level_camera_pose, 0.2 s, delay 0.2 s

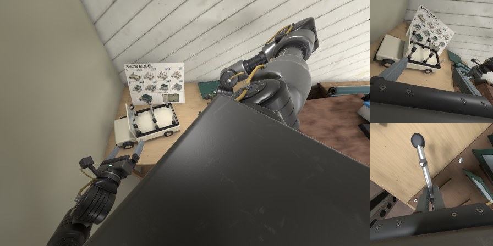R 184 643 442, 0 100 1, 46 0 89, 11. L -223 473 191, 6 38 92, 93 -36 8, 110. Base. Head -52 57. Camera 790, 0 84 54, 100 0 0
R546661361500600501546500589011 L444618298506538592593464508110 B500500500 E500500

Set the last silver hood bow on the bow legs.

R520654365500600500568500573000
